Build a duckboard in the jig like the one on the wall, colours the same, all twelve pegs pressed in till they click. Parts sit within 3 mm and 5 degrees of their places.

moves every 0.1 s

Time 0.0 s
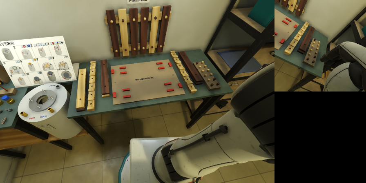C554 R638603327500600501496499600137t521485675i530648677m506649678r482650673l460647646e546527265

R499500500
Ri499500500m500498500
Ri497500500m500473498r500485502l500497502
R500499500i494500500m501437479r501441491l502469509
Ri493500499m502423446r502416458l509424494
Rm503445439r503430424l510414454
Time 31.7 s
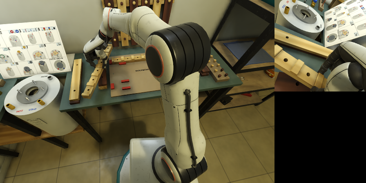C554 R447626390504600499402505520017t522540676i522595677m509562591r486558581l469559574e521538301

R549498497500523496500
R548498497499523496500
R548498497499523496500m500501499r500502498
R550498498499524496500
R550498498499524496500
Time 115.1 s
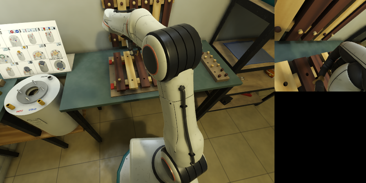C554 R503626419514599496570493571002t524549654i526581656m509564589r486560580l469560572e520540305

R447500501
R448500501
R450500501
R455500502
R466499501
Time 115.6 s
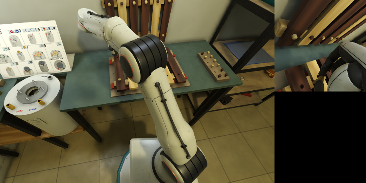C554 R472627420514599496569493572002t524549654i526581656m509564589r486560580l469560572e506550312

R477499500
R489499500
hold
hold
R501498499
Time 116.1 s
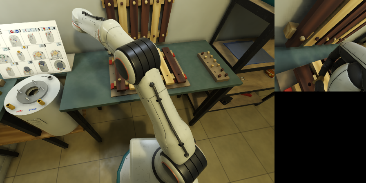C554 R468627420513599496569494572002t524549654i526581656m509564589r486560580l469560572e503553314

R501500499
R500506499
R499511499
R500511499
R502507500
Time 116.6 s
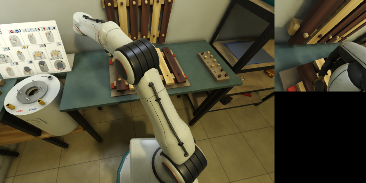C554 R468631420513599496569494572002t524549654i526581656m509564589r486560580l469560572e502554314

R504504500
R503504499
R501505499
R499506499
R499508499
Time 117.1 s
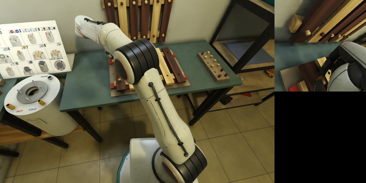C554 R468634420513599496569494572002t524550654i526581656m509564588r486560580l469560572e502554314

R500508498
R501506498
hold
hold
R501501499t501506498i501494497
Rt500502499i500498499
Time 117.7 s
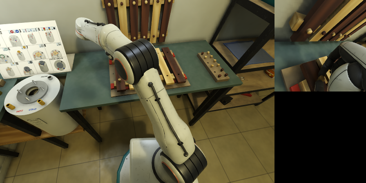C554 R468636420513599496569494572002t524550654i526581656m509564589r486560580l469560572e502555315

Rt500499500i500501500
Rt500499500i500501500
Rt500498500i500502500
Rt500497500i500502500
Rt500494501i499506500m500499503r500499502l500499502
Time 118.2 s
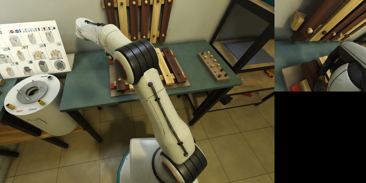C554 R468637420513599496569494572005t524547654i526584656m509564589r486560580l469560572e502555315

Rt500496500i499506500m500499508r500498506l500500504
Rt500499500i499504500m500499508r500498505l500498505
Rm500500509r500498509l501497508
R501498499m499500508l502496505
R501493499t500500501m499499507r500499506l501499503
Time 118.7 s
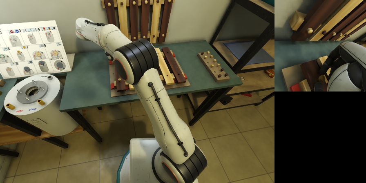C554 R468637420513599496569494572011t524544654i525589656m509562600r486557590l469556581e502555315

R501487499r500500503l501500502
R501478499m500500503r500500503l500500503
R504473499
R517472495
R533477492
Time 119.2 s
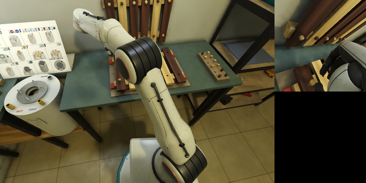C554 R471626419513599496569494572011t524544655i525590656m509562605r486557594l469556584e505551312

R546487489
R552496486
R553501486
R555501486
R555502486
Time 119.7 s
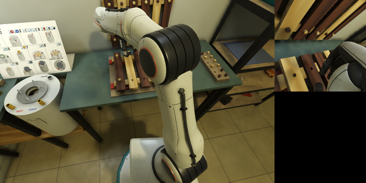C554 R497623414512599496569494572011t524544655i525590656m509562605r486557594l469556584e519538301

R555501486
R553501486
R553501486
R554501486
R554501486
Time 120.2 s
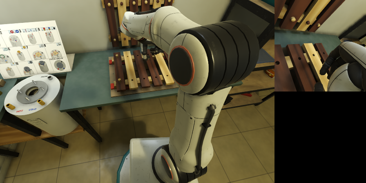C554 R526625407512599496569494572011t524544655i525590656m509562605r486557594l469556584e532531289

R553501486
R554501486
R554501486
R554501486
R553501486
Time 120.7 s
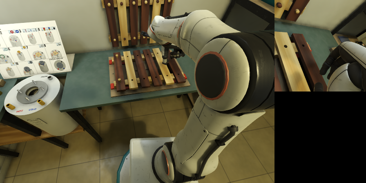C554 R552626400512599496569494572011t524544655i525590656m509562605r486557594l469556584e539528278

R554501486
R553502487
R554502487
R554502486
R553501487
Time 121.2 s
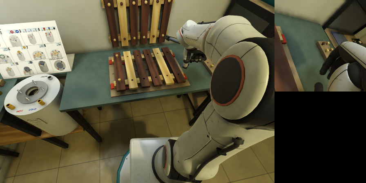C554 R584628393512599496569494572011t524544655i525590656m509562605r486557594l469556584e542528273

R554501487
R554501486
R553501486500500499500
R553501487
R554502488
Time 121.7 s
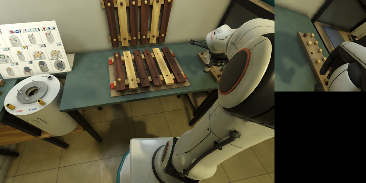C554 R610628387512599496569495572011t524544655i525590656m509562605r486557594l469556584e545528274

R552504488
R539516490
R526527493
R512530497
R503523500
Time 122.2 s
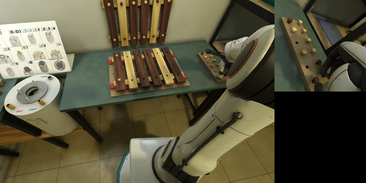C554 R631637381512599496569495572011t524544655i525590656m509562605r486557594l469556584e552530281

R499512500
hold
R499499500
hold
hold
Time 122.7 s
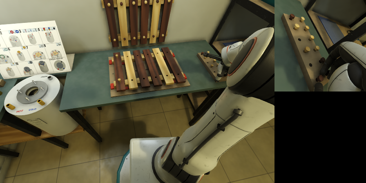C554 R631642382513599496569494572011t524544655i525590656m509562605r486557594l469556584e553530282

hold
R500500500t500505500i500495500
hold
R500500500
Rt500503500i500495500
Ri500495500
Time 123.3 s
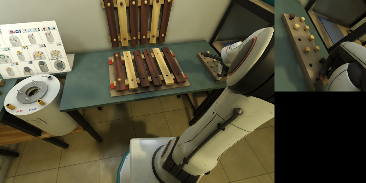C554 R632642382513599496569494572004t524549655i525586657m509562605r486557594l469556584e553530282

Rt500502500i500495500
Rt501500499i501498499r500500499
R500498500t501503497i501496497m500500496r500501496l501500497
R500494500t501507496i501493495r500500496l501501496
R499487499i501493496m500500495r500500496
